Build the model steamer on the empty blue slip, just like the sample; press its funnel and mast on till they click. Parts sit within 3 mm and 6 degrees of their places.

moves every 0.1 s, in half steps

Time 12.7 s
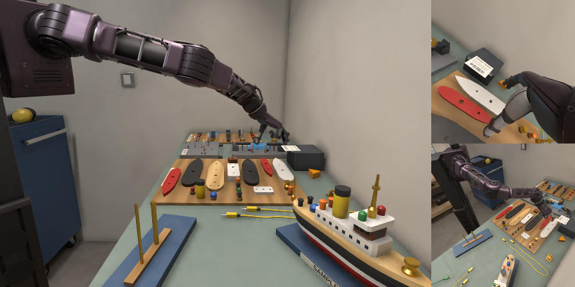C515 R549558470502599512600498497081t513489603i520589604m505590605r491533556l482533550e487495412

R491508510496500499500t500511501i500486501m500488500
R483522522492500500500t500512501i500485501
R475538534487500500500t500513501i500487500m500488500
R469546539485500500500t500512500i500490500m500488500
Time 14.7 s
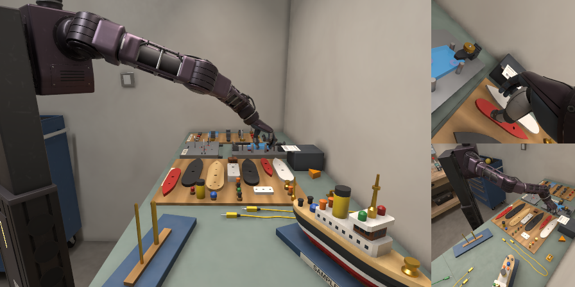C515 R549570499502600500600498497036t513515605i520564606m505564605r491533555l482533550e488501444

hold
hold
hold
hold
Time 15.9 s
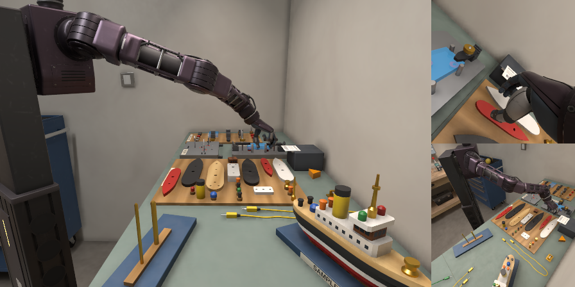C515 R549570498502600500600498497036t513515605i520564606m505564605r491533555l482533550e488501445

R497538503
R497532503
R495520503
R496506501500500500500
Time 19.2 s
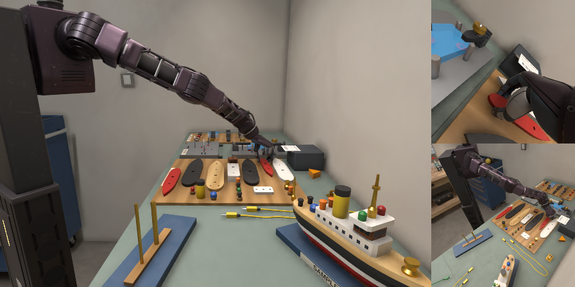C515 R549584497502600500600498497023t513520605i520554605m506557605r492533552l483533547e482509454

R489498474
R485498473m499493498r500500498l500500498
R485498473
R488498478
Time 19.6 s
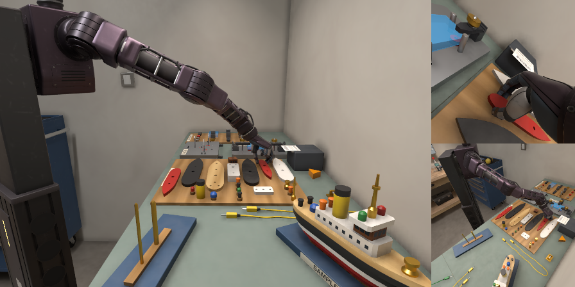C515 R546584492502600500600498497023t513520605i520554605m505557605r492533550l482533545e485509445

R492498485r500501498l500501498
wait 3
Rt500507499i499496499m500497499
Rt501500500i500499500m500499500
Rt500498500i500502500m500502500
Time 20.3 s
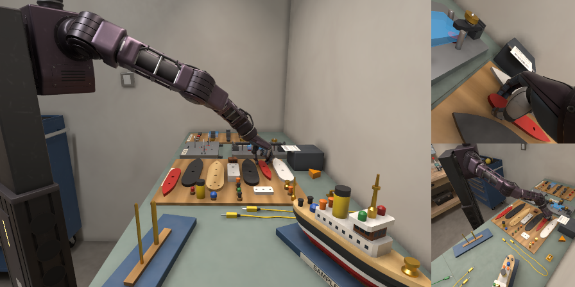C515 R546584491502600500600498497025t513518605i520555606m505557605r492534548l482534543e486508443

Rt500496500i500504500m500504500
Rt500494500i500510500m500507500r500500502l500500501
Ri500508500m500505500l500498502
Rt500497500r500500504l500499504
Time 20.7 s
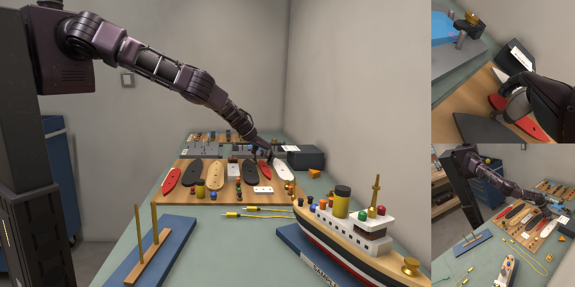C515 R546584491502600500600498497038t513513605i520564606m505563605r492534550l482533545e486508443

Rt499500500i500501500
R498494501t500501500l500500502
R498486499r500500502l500500501
R498480499t500502500l500500501
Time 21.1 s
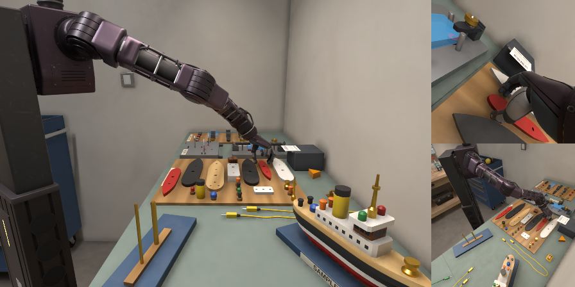C515 R546583491502600500600498497037t513514605i520564606m505564605r492534553l482533548e486508442

R496478499r500500502l500500501
R496484499l500500501
Rr500500502l501500501
R498496499l501500501
Rl500500501
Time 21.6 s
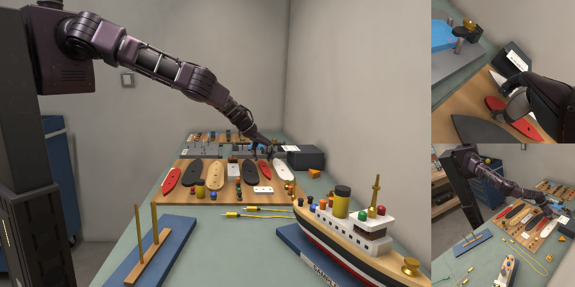C515 R546580491502600500600498497036t513515605i520564606m505564605r492534555l482533549e487506440

Rl500500501
R497498497t500502500i499498500m500499500
R497496480502498501500
R497494461504498499500t500501500e511484455
R496492443506500500500m500499500
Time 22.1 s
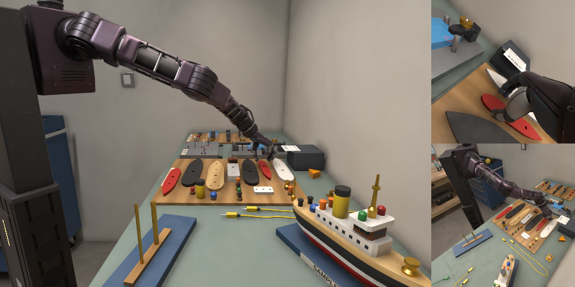C515 R546580487502600501600498498033t513516605i520562606m505563605r492534555l482533550e488505436

R494490436508500500500
R495490432508500500500
R496490430508500500500
R497490434508500500500
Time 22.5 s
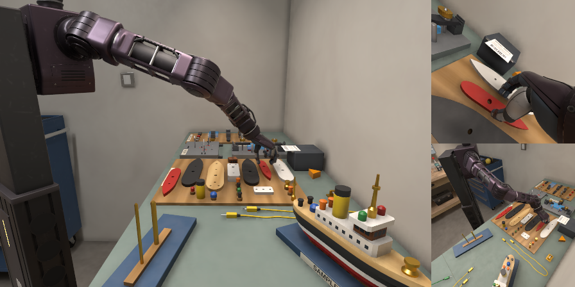C515 R545578474502600507600498497033t513516605i519562606m505562605r492534555l482533550e489501422

R497492434506500500500
R496492443506500500500
R497492455506500500500
R497496474
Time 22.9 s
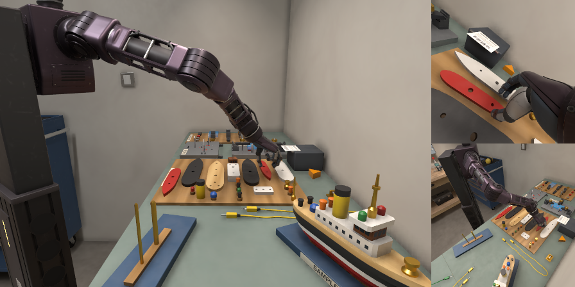C515 R545577463502599512600498497033t513516605i519562606m505562605r492534555l482533550e489497411

hold
hold
R498498501
hold
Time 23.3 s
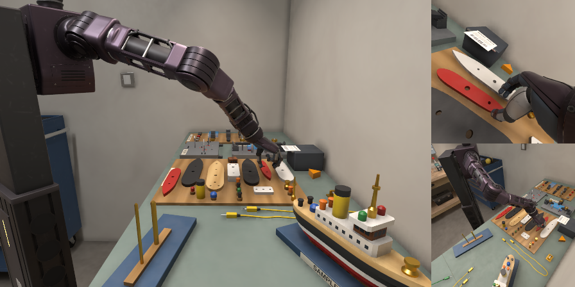C515 R545577462502599512600498497033t513516605i519562606m505562605r492534555l482533550e488496410

R498498499
hold
hold
R500500500
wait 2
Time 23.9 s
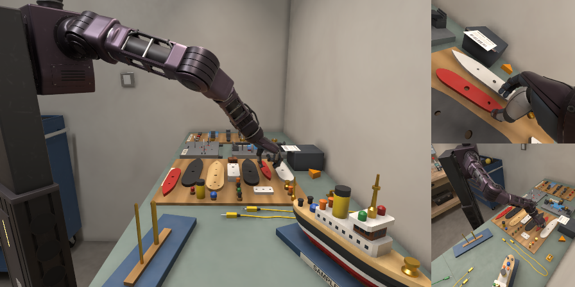C515 R545577461502599512600498497033t513516605i519562606m505562605r492534555l482533550e488497410

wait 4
R498510499500498500500
R498522499500496500500
R496528499
R498526501
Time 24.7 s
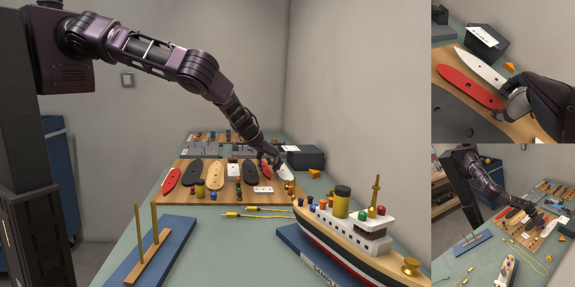C515 R545580461502599512600499499033t513516605i519562606m505562605r492534555l482533550e488498411

R498522499
R498518501
hold
R498502499
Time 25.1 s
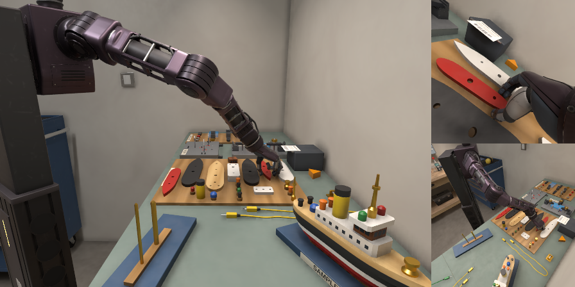C515 R545584461502599512600498499033t513516605i519562606m505562605r492534555l482533550e488501412

hold
hold
Rt500506500i500494500m500495500
hold
Rt500506500i500493500m500495500
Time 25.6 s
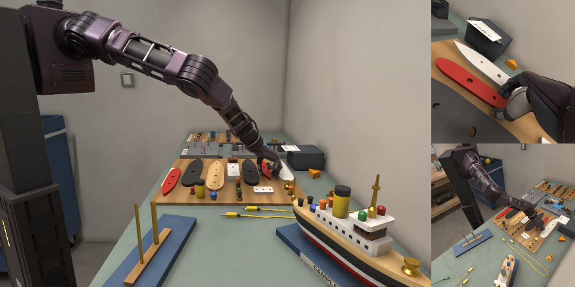C515 R545584461502599512600498499026t513520605i519558606m505559605r492534555l482533550e488501412

Rt500501500i500498500m500495500
Rm500495500
Ri500499499m500494499
Rm500494499
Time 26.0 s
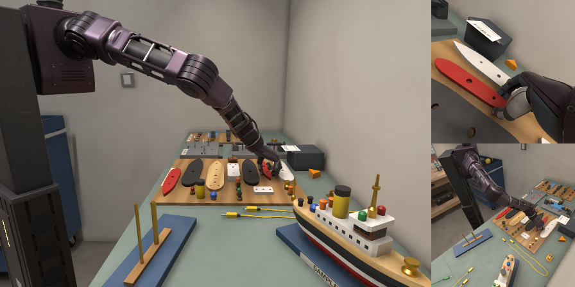C515 R546584461502599512600498499024t513520605i520557606m506557606r492534555l482533550e488501412

Rm500494499
Rt500504499i500498500m500499500
Rt500512497i500495499m499496498r500500499l500500499
Rt501519495i499491498m499492497r500500497l500500498
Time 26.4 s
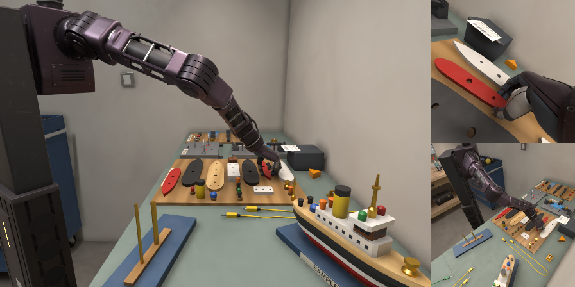C515 R546584461502599512600498499023t513521605i520557606m506555605r492534555l482533550e488501412

Rt502523493i499488497m499489496l501500498
R498492501t502521493i498488496l501500498
R498476501r500500498l501501498
R498460499t502518495i498489497m500491497r500500498
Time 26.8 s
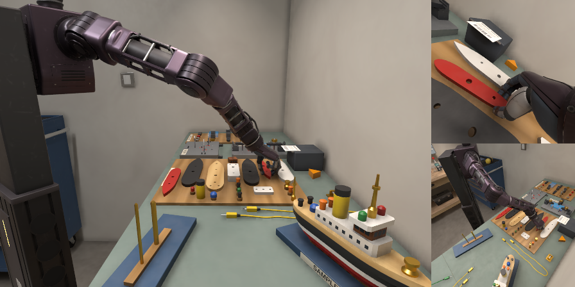C515 R545583461502599512600499499020t512522605i519556605m505554605r492534552l483533547e488500412

R495452496t502515496i499492498m500493497r500500498l500500498
R488450484500502500500r500500498l500500498
R479448465502504501500r500500498
R472446446502508499500r499500498l500500498
